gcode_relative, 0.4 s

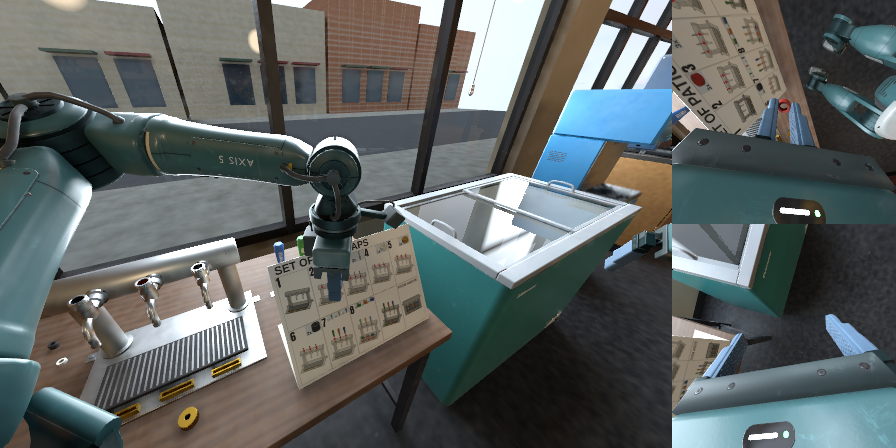R 498 -405 359, 49 -18 -85, -34 -94 0, 110. L 381 96 319, 1 0 -100, -99 -17 -1, 17. Base. Head 15 30. Camera 116 22 606, 83 23 -51, 26 -96 0

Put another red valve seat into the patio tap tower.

T2 G91 G1 X0.0 Y0.0 Z0.0 A0.0 B0.0 C0.0 S0.0
M100 (base) 14.9 29.9 9.4
